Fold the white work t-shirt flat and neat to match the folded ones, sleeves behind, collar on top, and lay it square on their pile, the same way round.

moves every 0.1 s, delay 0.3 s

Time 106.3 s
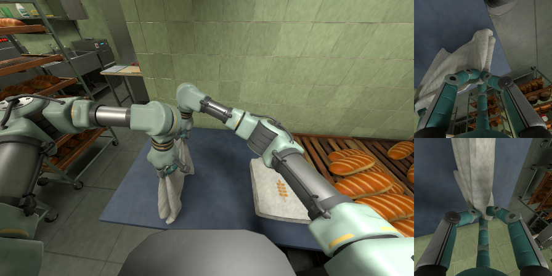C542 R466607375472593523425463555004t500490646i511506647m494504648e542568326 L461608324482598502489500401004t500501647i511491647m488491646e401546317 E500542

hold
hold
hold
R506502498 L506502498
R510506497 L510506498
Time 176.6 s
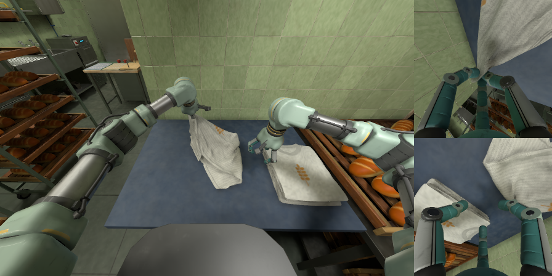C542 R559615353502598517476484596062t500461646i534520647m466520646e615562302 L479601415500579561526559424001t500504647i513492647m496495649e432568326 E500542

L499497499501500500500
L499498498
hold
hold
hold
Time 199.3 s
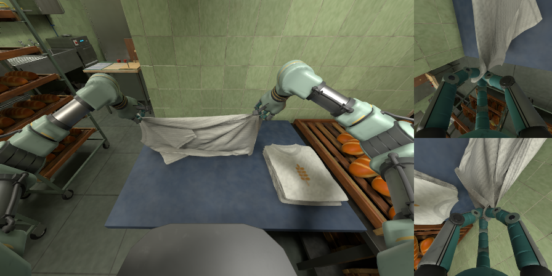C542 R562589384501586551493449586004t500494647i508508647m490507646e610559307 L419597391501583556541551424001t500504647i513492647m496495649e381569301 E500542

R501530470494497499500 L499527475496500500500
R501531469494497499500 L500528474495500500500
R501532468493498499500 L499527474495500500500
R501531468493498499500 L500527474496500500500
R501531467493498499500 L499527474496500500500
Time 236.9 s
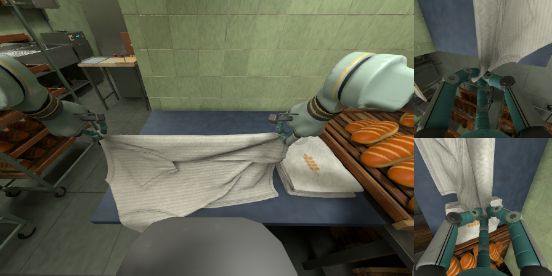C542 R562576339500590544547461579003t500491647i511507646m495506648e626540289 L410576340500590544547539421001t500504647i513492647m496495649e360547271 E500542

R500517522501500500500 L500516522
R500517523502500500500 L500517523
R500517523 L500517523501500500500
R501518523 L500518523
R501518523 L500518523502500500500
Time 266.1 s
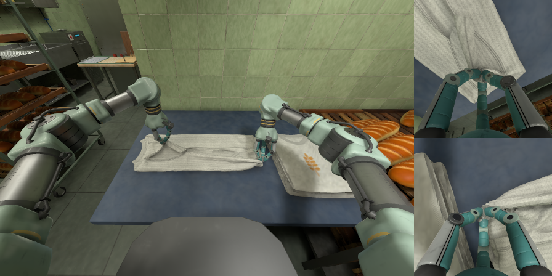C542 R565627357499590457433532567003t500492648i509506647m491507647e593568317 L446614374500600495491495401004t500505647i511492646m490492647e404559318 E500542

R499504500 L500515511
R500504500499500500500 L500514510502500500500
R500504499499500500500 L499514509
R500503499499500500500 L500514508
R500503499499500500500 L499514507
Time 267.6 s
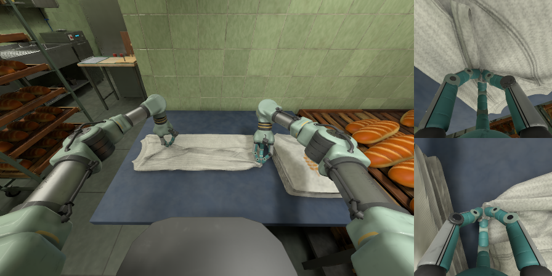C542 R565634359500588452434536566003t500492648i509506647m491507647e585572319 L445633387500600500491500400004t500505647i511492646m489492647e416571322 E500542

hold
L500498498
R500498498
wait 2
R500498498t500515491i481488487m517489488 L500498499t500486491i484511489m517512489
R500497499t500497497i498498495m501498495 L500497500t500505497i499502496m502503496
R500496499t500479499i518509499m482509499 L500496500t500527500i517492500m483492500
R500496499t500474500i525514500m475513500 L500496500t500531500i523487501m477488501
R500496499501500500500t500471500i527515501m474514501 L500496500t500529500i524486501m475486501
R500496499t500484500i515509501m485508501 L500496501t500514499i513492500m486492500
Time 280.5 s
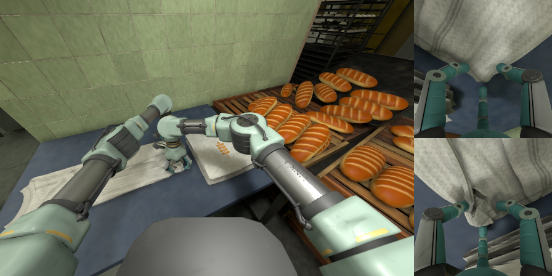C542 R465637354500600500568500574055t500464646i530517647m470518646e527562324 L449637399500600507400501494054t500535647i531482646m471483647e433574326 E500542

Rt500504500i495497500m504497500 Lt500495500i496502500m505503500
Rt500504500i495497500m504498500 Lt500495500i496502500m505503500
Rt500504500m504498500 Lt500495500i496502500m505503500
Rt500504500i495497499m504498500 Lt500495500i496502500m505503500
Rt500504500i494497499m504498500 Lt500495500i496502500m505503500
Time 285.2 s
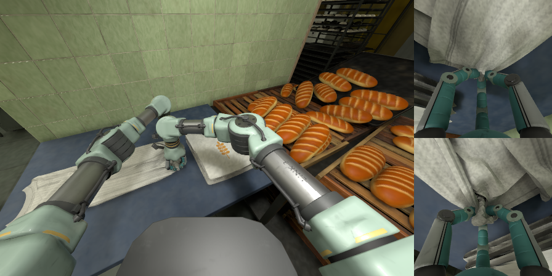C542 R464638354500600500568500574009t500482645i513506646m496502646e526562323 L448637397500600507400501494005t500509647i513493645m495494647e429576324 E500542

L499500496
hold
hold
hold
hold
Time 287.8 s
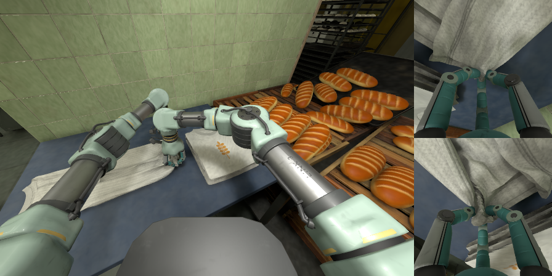C542 R464629353500600500568500574008t500482645i513506646m496502646e527556323 L447629396500600507400500494005t500509647i513493644m495494647e426573324 E500542

R500482498 L498481496
R500480498501500501500 L498480496
R501478498 L498478497
R501478498 L498477496
R501477498 L498476496
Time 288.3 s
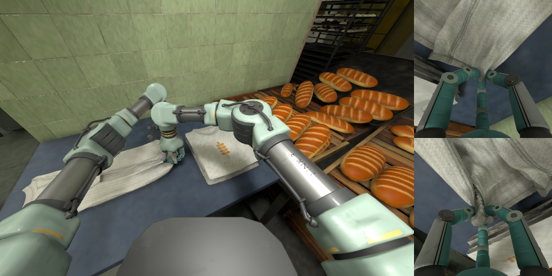C542 R463622353500600501567500574008t500482645i513506646m496502646e527551323 L446622395500600507400500494005t500509647i513493644m495494647e424569324 E500542

R500476498 L498476496
R500476498501500500500 L497476497499500501500
R500476498 L497476496
R501477498 L498476496
R501477498 L498476496
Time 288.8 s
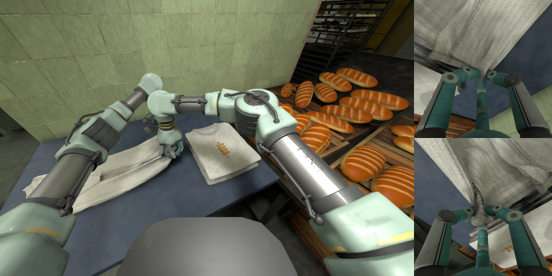C542 R463612353499600501567499574008t500482645i513506646m496502646e528544323 L445612395500600507400500494005t500509647i513493644m495494647e422564325 E500542

R501478498501500501500 L498478496
R500479498 L498479496
R501480498 L499480496
R501482498 L499481497
R501484498 L499484497
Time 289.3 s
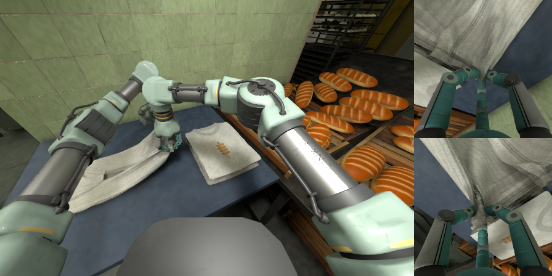C542 R463603352499600503567499574008t500482645i513506646m496502646e528539322 L443603394499600506400500494005t500509647i513493644m495494647e422559325 E500542

R500486498 L499486497
hold
hold
R502498499
hold
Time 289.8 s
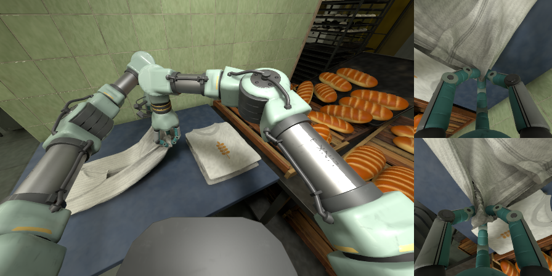C542 R463596352498600503567499574008t500482645i513506646m496502646e528534321 L442596394499600506400500494005t500509647i513493644m495494647e422555325 E500542

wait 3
L501498497
hold
L501498497
hold
hold
B499502500
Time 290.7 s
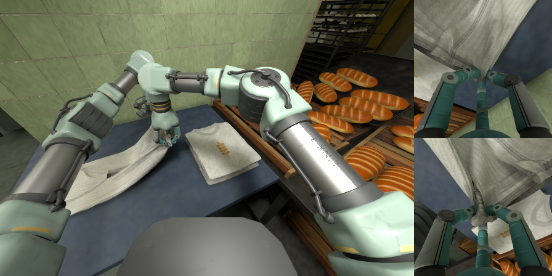C542 R463595352499600503567499574008t500482645i513506646m496502646e528534321 L442596394499600506400500494005t500509647i513493644m495494647e421554325 E500542

B496508500
B491518500
B486528500
B482537500
B479545500
B476551500
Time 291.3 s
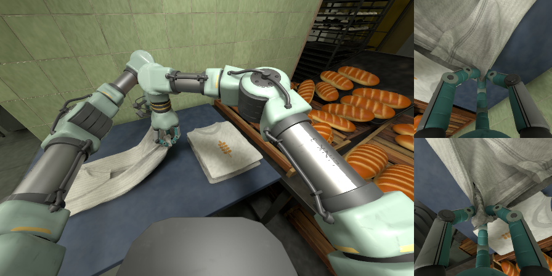C543 R462595352498600503567500574008t500482645i513506646m496502646e526534320 L442596393499600506400499494005t500509647i513493644m495494647e419554324 E500542

B473556500
B471559500
B471562499
B471562500
B471561500
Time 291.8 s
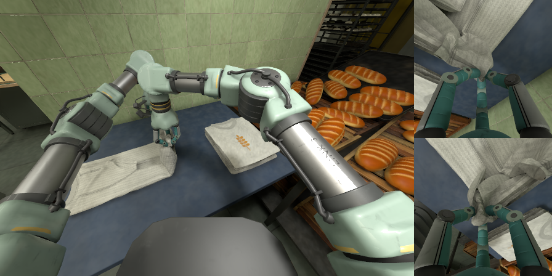C542 R463595352498600503567499574008t500482645i513506646m496502646e528534321 L442596393499600506400500494005t500509647i513493644m495494647e421554324 E500542

B471558500
B474554500
B477548500
B480542500
B484534500
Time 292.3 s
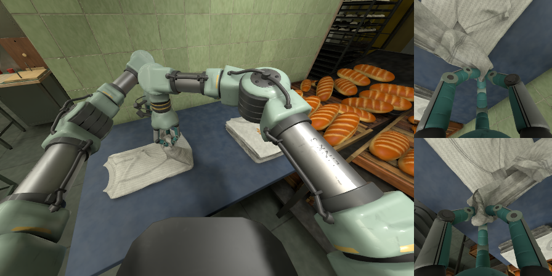C542 R463596352499600503567499574008t500482645i513506646m496502646e532534323 L443596394500600506400500494005t500509647i513493644m495494647e425554326 E500542

B488525500
B493515500
hold
hold
hold
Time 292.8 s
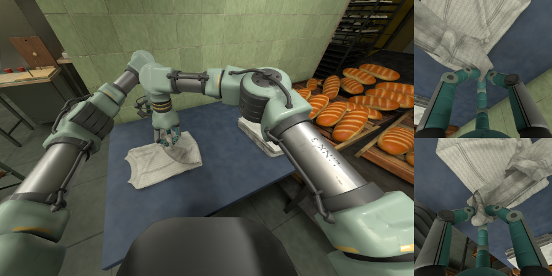C542 R464595353499600503568499574008t500482645i513506646m496502646e530534322 L443596394500600506400500494005t500509647i513493644m495494647e424554326 E500542

hold
hold
hold
hold
hold
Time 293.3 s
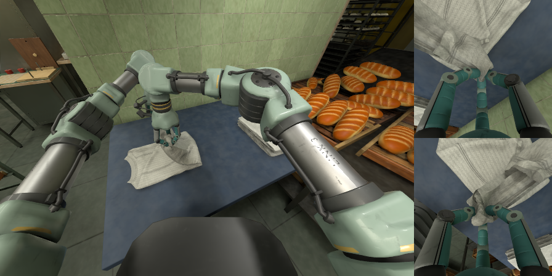C542 R462595352498600503567499574008t500482645i513506646m496502646e527534321 L442596393499600506400499494005t500509647i513493644m495494647e421554325 E500542

hold
hold
hold
hold
R499502497 L498502496
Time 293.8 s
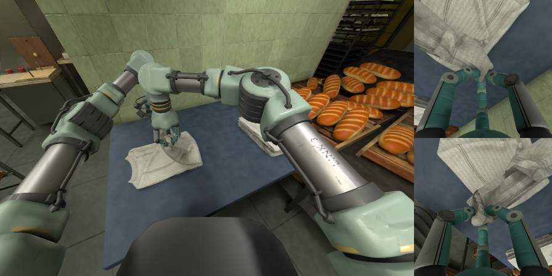C542 R463595352498600503567499574008t500482645i513506646m496502646e528534321 L442596394499600506400500494005t500509647i513493644m495494647e421554325 E500542

R497505496 L496505495
R494509495 L494509494
R492511494 L492510493
R491513493 L490512492
R490514492500500500500 L489513492500500499500
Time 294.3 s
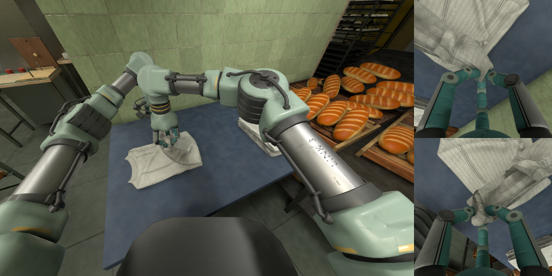C542 R462597352498600503567499574008t500482645i513506646m496502646e527534321 L441597393499600506400500494005t500509647i513493644m495494647e420555324 E500542

R490514492 L489514492
R490515492 L489514492
R490515492500500500500 L489515492
R490514492 L489514492
R491513493 L490513492
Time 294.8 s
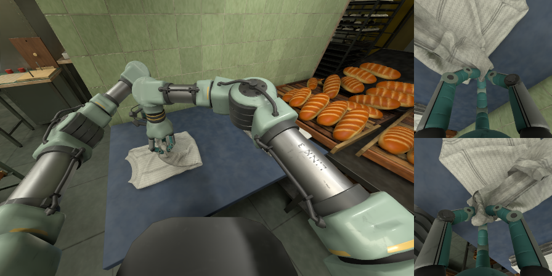C542 R456605349499600503567499574008t500482645i513506646m496502646e523539320 L436605390500600506400500494005t500509647i513493644m495494647e412562322 E500542

R492512494 L491511493501500499500
R493511494500500500500 L492510494
R494509494 L493508495
hold
L499501498
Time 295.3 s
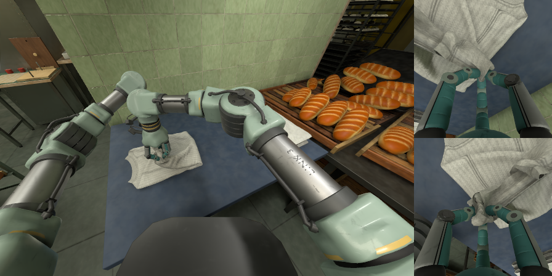C542 R452611347499600502568499574008t500482645i513506646m496502646e519543320 L431611388501600506400501494005t500509647i513493644m495494647e407566319 E500542

hold
L501498498
hold
hold
hold
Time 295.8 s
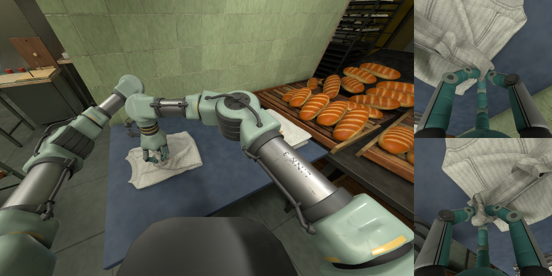C542 R451613346499600502568499574008t500482645i513506646m496502646e517545319 L429613387501600506400502494005t500509647i513493644m495494647e405568318 E500542

hold
L501498499
L501498500
hold
hold
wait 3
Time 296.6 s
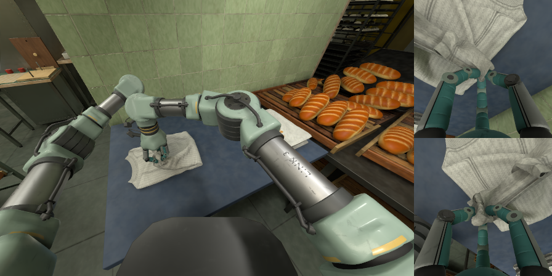C542 R451613346499600502567499574008t500482645i513506646m496502646e517545319 L429613387501600506400502494005t500509647i513493644m495494647e406568318 E500542

R503499500 L503498499 B499502500
R505499501 L505498500 B498504500
R507499502 L507498501 B497505500
R508498502 L508498502 B496507500
R511498503 L511498504 B495509500
R513498504 L513498505 B495511500
R514499505 L514498505 B494512500
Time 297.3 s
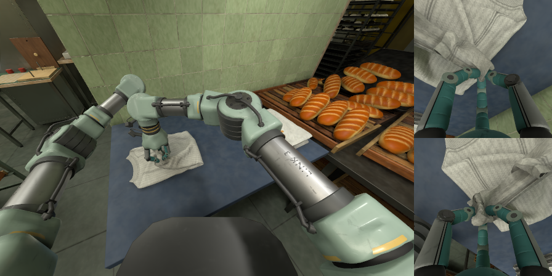C542 R452613347499600502568499574008t500482645i513506646m496502646e518545320 L431613388501600506400502494005t500509647i513493644m495494647e407568319 E500542

R516499507 L516498506 B493513500
R517499506 L516498506 B493514500
R518498506 L517497506 B493514500
R517498507 L517498506 B492514500
R517498507 L518498507 B492514500
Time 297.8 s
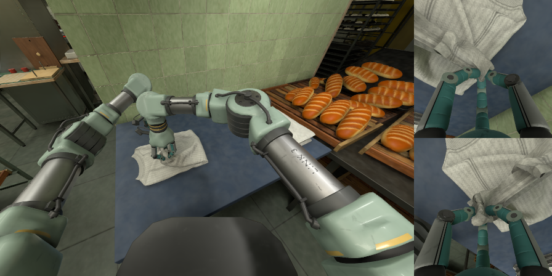C542 R458613350499600502567499574008t500482645i513506646m496502646e524545322 L437613391501600506400502494005t500509647i513493644m495494647e413567321 E500542

R517498506 L517498506 B493514500
R516498506 L515498505 B493513500
R514499506 L514499505 B494512500
R513499505 L513498504 B495510500
R512499504 L512497503 B495509500
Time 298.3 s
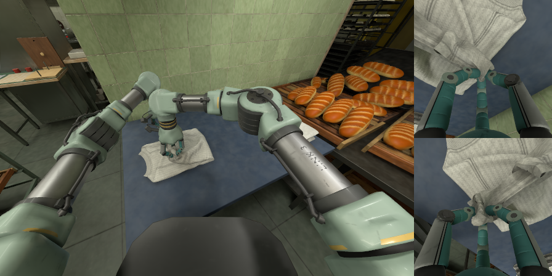C542 R466613354499600502567499574008t500482645i513506646m496502646e531544324 L445613395501600506400502494005t500509647i513493644m495494647e423565325 E500542

R511499504 L510498502 B496507500
R508498502 L508497501 B497506500
R505498501 L505498500 B498504500
L503499499
hold
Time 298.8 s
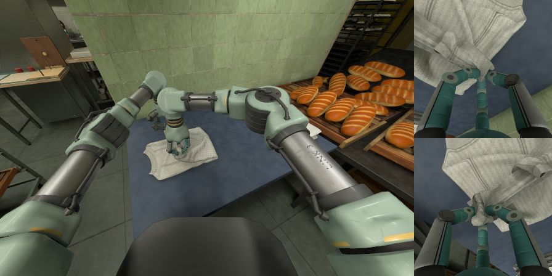C542 R471613356499600502567499574008t500482645i513506646m496502646e535545325 L449613398501600506400501494005t500509647i513493644m495494647e430563326 E500542

hold
L501498497
hold
R499501497 L498500495
R496504496501500499500 L496503494501500499500
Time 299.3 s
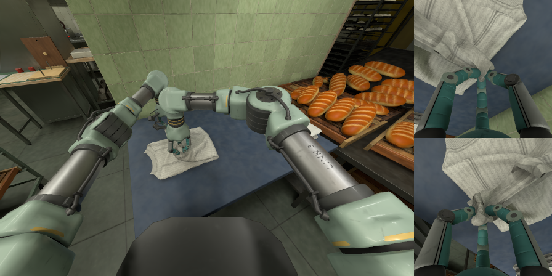C542 R471613357499600502568499574008t500482645i513506646m496502646e535545325 L450613398501600506400501494005t500509647i513493644m495494647e431563326 E500542

R494507495501500498500 L493507493501500498500
R492509494501500498500 L492508493501500497500
R492510494501500497500 L491510493500500497500
R492511493501500497500 L491511493501500497500
R491511493501500497500 L491511493501500497500
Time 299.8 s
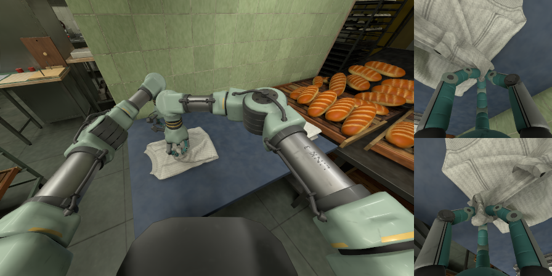C542 R469615356501600503567497574008t500482645i513506646m496502646e533545324 L448615397503600507400503494005t500509647i513493644m495494647e427565326 E500542

R491511493501500497500 L490511492501500497500
R490511493501500497500 L490510492501500496500
R491511493502500497500 L490511492501500496500
R491511493502500497500 L490510492501500497500
R491510492502500497500 L490510492501500497500
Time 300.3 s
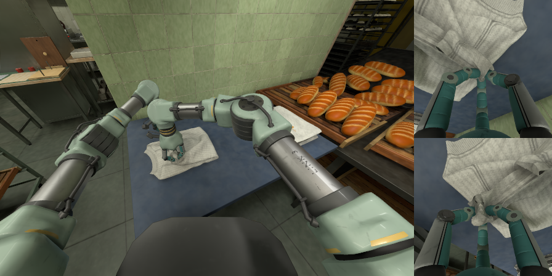C542 R465621353506600504567493574008t500482645i513506646m496502646e526548323 L443621395508599508400508494005t500509647i513493644m495494647e419570323 E500542

R491509493501500497500 L490509493501500497500
R492509493501500497500 L491509493501500496500
R492508494501500497500 L492508494501500496500
R493508494501500497500 L492507494501500497500
R494506495501500497500 L493506495501500498500
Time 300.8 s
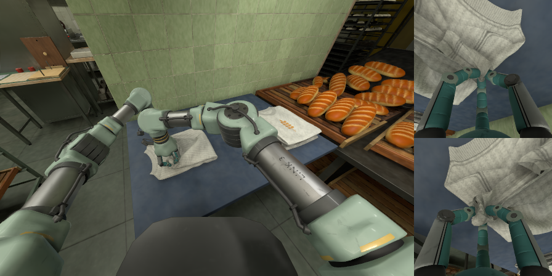C542 R460627351511599506567488574008t500483645i513506646m496502646e517553320 L438627392514599510401515495005t500509647i513493644m495494647e411577319 E500542

R495505495501500498500 L495505495501501498500
R496504495501500499500e492516496 L496504495
R497503496e495519497 L496503496500500499500e499502499
R499502497e498516498 L498501497
Re498506498
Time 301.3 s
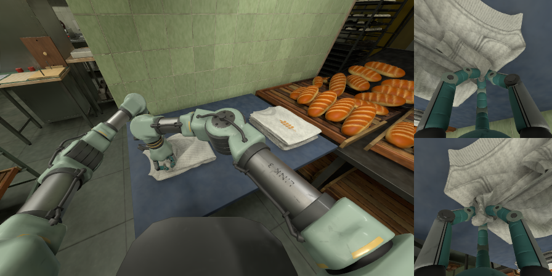C542 R457630349515598508566484573008t500483645i513506646m496502646e511556317 L435630390518598511402519495005t500509647i513493644m495494647e406580316 E500542

hold
hold
hold
hold
hold
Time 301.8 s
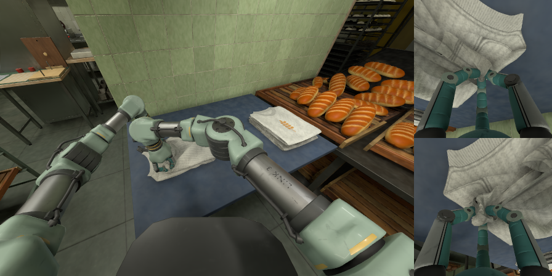C542 R456632349515598508566484573008t500483645i513506646m496502646e511560317 L434632390519598511402519495005t500509647i513493644m495494647e406580315 E500542

hold
hold
R501499499
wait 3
R501498498
hold
hold
R502499499 L502499499
R504499499501500499500 L503499500
R505500500 L505499501501500499500
R506500500501500499500 L505499502
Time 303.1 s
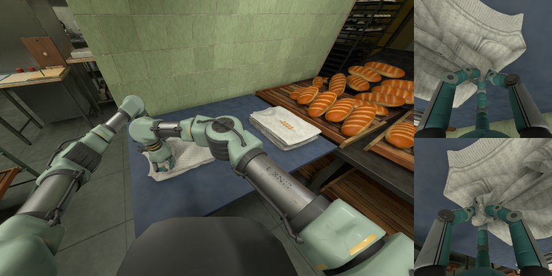C542 R456632349515598508566484573008t500483645i513506646m496502646e511560317 L434632390519598511402519495005t500509647i513493644m495494647e406580315 E500542

R507500500501500499500 L506499502501500499500
R507500500 L506500502501500499500
R506499500501500498500 L505499502501500499500
R505499500 L504499501501500499500
hold
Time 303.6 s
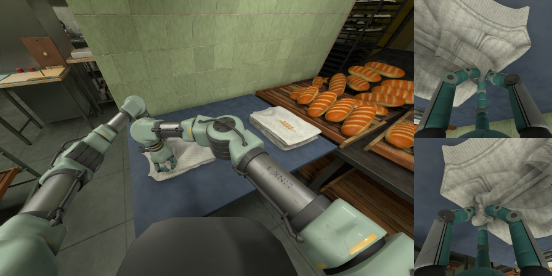C542 R458632349517598509566482573008t500483645i513506646m496502646e513560318 L437632392520597512402521495005t500509647i513493644m495494647e408581316 E500542

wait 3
L501499499
Rt500506497i488495493m510495493 L501498499t500492495i493503496m510509492
Rt500495500i501502498m494504499 Lt500507499i504497500m495501498
R501498498t500483501i515510500m476514501 L500497499t500524500i517490502m478491500
R501497497500500501500t500479502i520513501m471517501 Lt500528500i521487502m472487500
Rt500482501i521513501m474515501 L499497499t500524501i519489502m474486501
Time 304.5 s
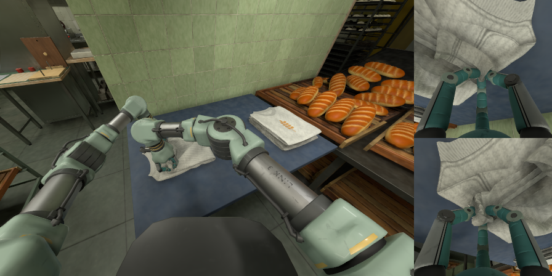C542 R459632350519598510565480573008t500483645i513506646m496502646e512560318 L437633392521597512402522496005t500509647i513493644m495494647e408581316 E500542

R500497497t500491500i512507500m486508500 L499496498t500511500i510494501m486492500
R500497497499500501500t500498500i504503500 L499496498
R500497497 L499496498
R501497498
R500497497 L499496498
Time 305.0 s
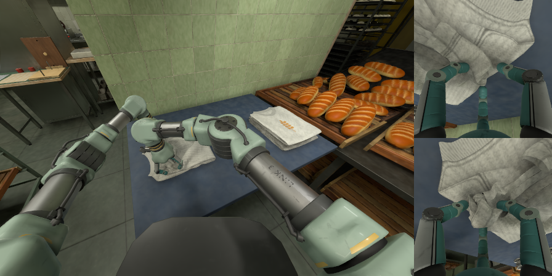C542 R459632349518598510566481573062t500460647i534520646m467519647e513559318 L437632392521597512402522496061t500539647i534481647m467481647e408581316 E500542

R500496497500500501500
R500496497 L499496498
R500496497 L500496498
R500497497500500501500 L500496498499500501500
R500497497 L500496498
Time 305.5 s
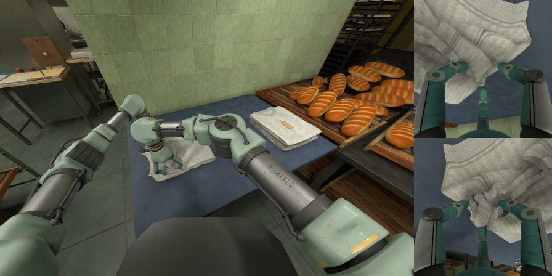C542 R458631348517598509566482573062t500461647i534520647m467519647e513559318 L436631392521597512402522496062t500539647i534481647m466480647e407580316 E500542

R501497498 L500497498
R501495498499500501500 L500496498500500501500
R501493498 L500493498
R501490498 L501490498500501501500
R501488499500499501500 L501488498500502502500
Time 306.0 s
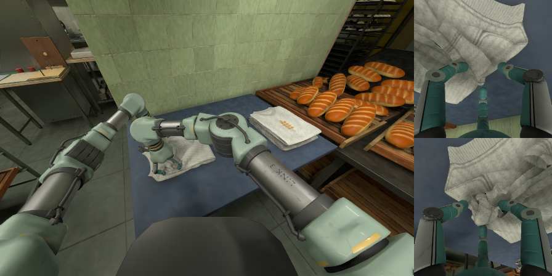C542 R458631348516598509566483573062t500461647i534520647m467519647e514558318 L435630392520597511402521495062t500539647i534481647m466480647e408579317 E500542

R501487499499497501500 L500487498499503503500
R501487498499496502500 L500486498499503503500
R501487497498496502500 L499486497499504504500
R500487497498495503500 L499487497499505504500
R499487497498494503500 L498487497499506504500
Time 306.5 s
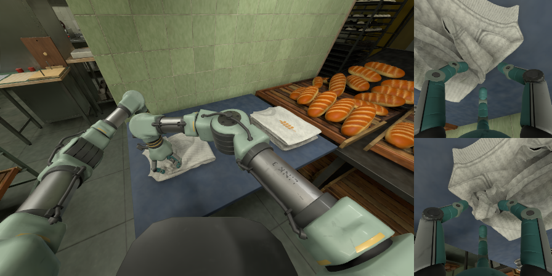C542 R458627348514599508565485574062t500461647i534520647m467519647e515556319 L435627392518598511402519497062t500539647i534481647m466480647e408577317 E500542

R498488497498492503500 L497487496499507505500
R497488496497491503500 L496487494499509506500
R495489495497489503500 L495487493498512506500
R494489494497487504500 L493489492498513506500
R493490493497486504500 L492490491497514506500
